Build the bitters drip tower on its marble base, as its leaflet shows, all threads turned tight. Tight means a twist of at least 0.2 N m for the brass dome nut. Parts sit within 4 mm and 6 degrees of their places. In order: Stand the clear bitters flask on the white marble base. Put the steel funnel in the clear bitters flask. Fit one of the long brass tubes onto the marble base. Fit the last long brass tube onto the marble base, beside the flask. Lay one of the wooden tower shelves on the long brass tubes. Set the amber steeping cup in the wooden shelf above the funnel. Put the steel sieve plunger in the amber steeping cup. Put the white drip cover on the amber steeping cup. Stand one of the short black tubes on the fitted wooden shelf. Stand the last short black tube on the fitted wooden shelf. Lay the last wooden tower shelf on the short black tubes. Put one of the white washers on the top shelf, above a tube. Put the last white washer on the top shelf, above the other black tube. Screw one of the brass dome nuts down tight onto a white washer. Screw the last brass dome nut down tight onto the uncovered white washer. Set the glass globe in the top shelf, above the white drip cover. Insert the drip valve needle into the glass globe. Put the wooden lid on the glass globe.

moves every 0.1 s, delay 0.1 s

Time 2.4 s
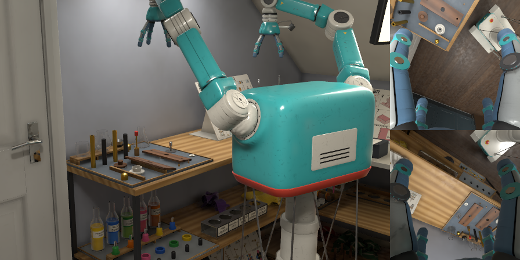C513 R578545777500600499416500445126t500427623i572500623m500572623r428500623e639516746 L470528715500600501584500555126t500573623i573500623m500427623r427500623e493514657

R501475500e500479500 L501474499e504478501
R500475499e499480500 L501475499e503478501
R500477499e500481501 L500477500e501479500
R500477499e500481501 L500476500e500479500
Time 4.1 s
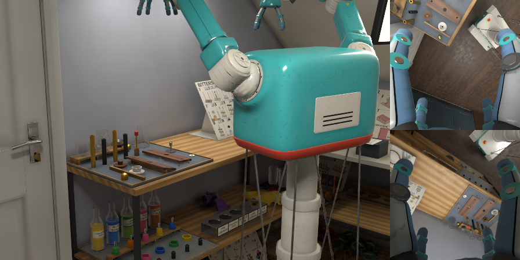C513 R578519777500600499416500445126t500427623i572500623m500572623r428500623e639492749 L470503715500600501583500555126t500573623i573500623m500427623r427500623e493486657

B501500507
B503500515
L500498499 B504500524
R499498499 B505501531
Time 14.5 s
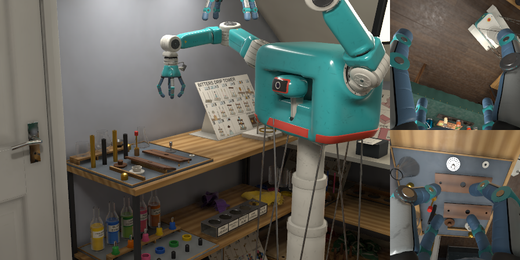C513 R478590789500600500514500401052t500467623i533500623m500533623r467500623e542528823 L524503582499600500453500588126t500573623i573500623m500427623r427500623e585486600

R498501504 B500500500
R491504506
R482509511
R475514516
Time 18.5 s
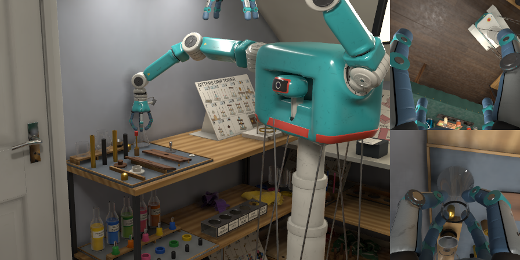C513 R444631812500600499513499401030t500479623i521500622m500523622r478500622e504540800 L524502582499600500453500588126t500573623i573500623m500427623r427500623e584486600

R509472487
R514473477500498500500
R519477467
R524482460500498500500
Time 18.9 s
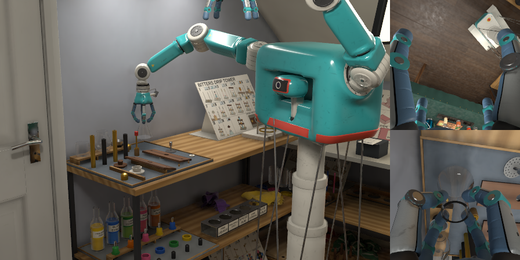C513 R448620805500600500516500401030t500479623i521500622m500523623r478500622e509531804 L525502582499600500453500588126t500573623i573500623m500427623r427500623e584486600

R527485456500498500500
R528486454500497500500
R528485453
R528485453500498499500
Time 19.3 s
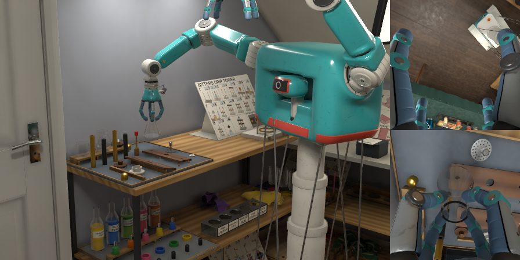C513 R459614785499600500519500402030t500479623i521500622m500523623r478500622e517525809 L525502582499600500453500588126t500573623i573500623m500427623r427500623e584486600

R527486453499498499500
R525487456499498500500
R523488461500498500500
R517491472
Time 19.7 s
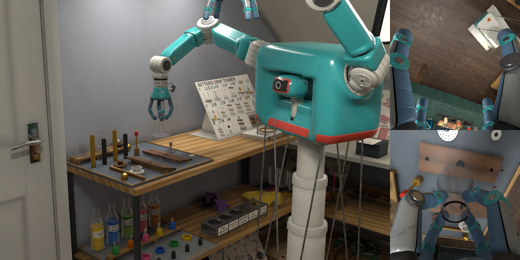C513 R470609765499600500522500402030t500479623i521500622m500523623r478500622e518523809 L525502582499600500453500588126t500573623i573500623m500427623r427500623e584486600

R511494483500499499500
R506497492
hold
hold
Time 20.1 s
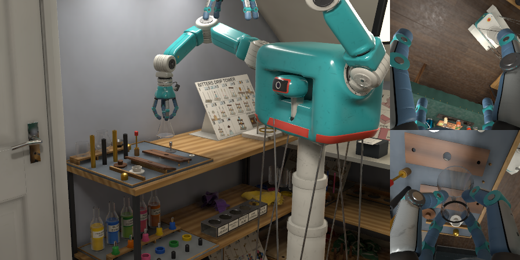C513 R473607758500600500523500403030t500479623i521500622m500523623r478500622e516522807 L525502582499600500453500588126t500573623i573500623m500427623r427500623e584486600

hold
B499500498
B497500490
R501498501 B495500479
Rt500512494 L502498502 B492500466
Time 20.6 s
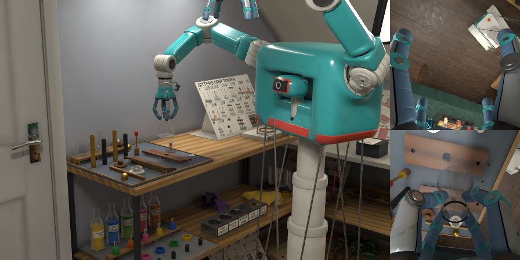C513 R474607759500600500523500403030t500479623i521500622m500523623r478500622e518522808 L524502582499600500453500588126t500573623i573500623m500427623r427500623e584486600

R502498502 B489499456
R502498502 B487498447
L500499501 B485497436
B484496426
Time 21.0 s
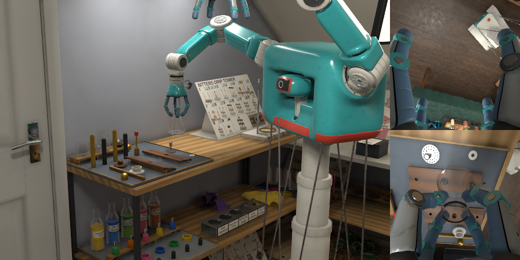C513 R487607774500600500512500401030t500479622i521500622m500523623r478500622e535522818 L518502593499600500463500593126t500573623i573500623m500427623r427500623e579486604

R501499501 B482495416
L500498501 B480493409
R502498501t500512495i487501495r516501493 Le500499505 B480492400
B481490394
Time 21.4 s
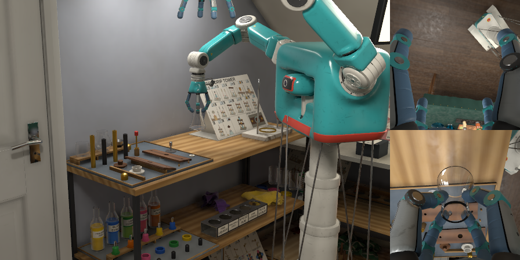C513 R511607795500600500495500400030t500479622i521500622m500523623r478500622e566523830 L509502611499600500480500598126t500573623i573500623m500427623r427500623e571486612

B482489393
L500500500 B483487394
B483485398
B484483404
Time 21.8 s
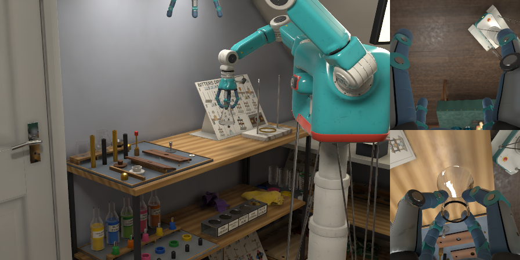C513 R544607816500600500473500404030t500479623i521500622m500523623r478500622e605523837 L501502637499600500502500600126t500573623i573500623m500427623r427500623e562486624

B486481411
B488480420
R499499500 B489478432
L500499498 B491477445
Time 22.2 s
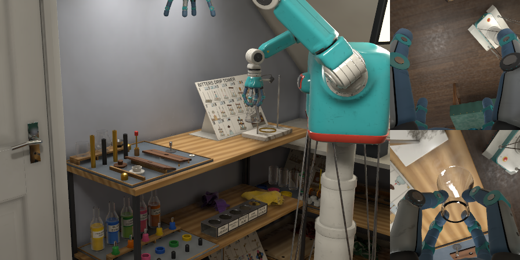C513 R573607827500600500455500411030t500479623i521500622m500523623r478500622e638523836 L498502660499600500521500598126t500573623i573500623m500427623r427500623e555486636

R499498499 B493475458
B496473476
R498499500 L499499500
L500499499
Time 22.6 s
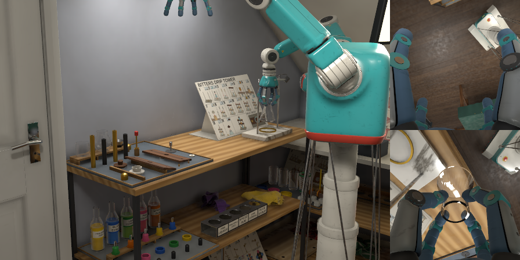C513 R589607831500600500446500416030t500479623i521500622m500523623r478500622e654522834 L496502672499600501531500595126t500573623i573500623m500427623r427500623e551486642

hold
Rt500513494i487501494r515501493
hold
R500499500
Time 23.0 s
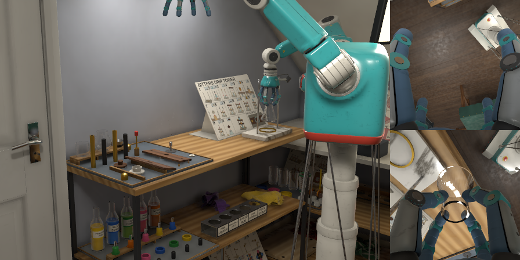C513 R589607831500600500445500416030t500479623i521500622m500523623r478500622e654522833 L496502673499600501532500595126t500573623i573500623m500427623r427500623e551485642

Ri487501495r515501494
hold
hold
R507499504i487501494r515501493 B500500500
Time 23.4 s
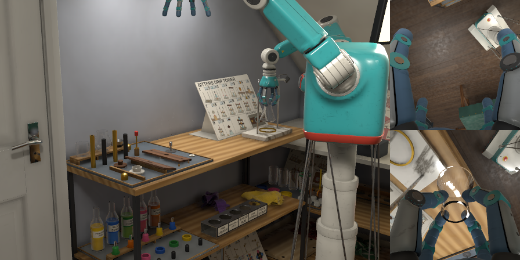C513 R588607831501600500446500416030t500479623i521500622m500523623r478500623e653522834 L495503672499600501531500595126t500573623i573500623m500427623r427500623e551485642

R511501511500499500500i487501494r515501493
R516503520500498500500i487501494r515501493
R526504528i487501495r515501494 L501499501
R530504533500498501500i487501495r515501494 L505497501
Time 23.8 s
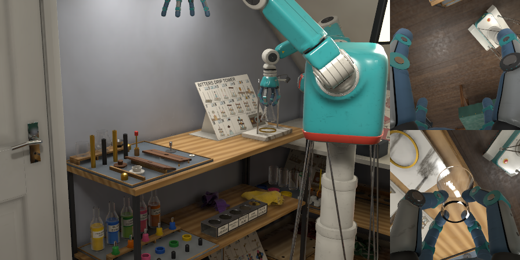C513 R590608836501600500448500415030t500479623i521500622m500523623r478500622e656523834 L494503672500600500531500595126t500573623i573500623m500427623r427500623e551485642

R523504534500497501500i487501495r515501494
R510503534500497500500i487501495r515501494
R501503533i487501495r515501494
R495502532500498500500i487502495r515501494 L500499499
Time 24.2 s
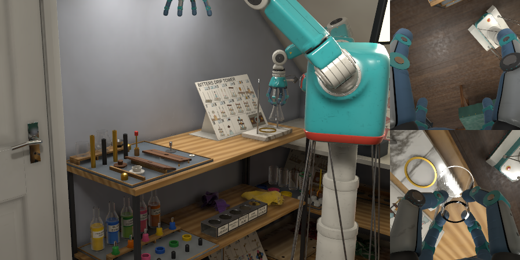C513 R601610850500600499450499413030t500479623i521500623m500523623r478500623e663525832 L496502672499600501531500595126t500573623i573500623m500427623r427500623e551486642

R491502531500497500500i487502495r515502494
R487506529i487502494r515502493 L504497498
R484512526500498500500i487502494r515502493 L501499498
R488519520500498501500i487502494r515502493e472508504 L499499499
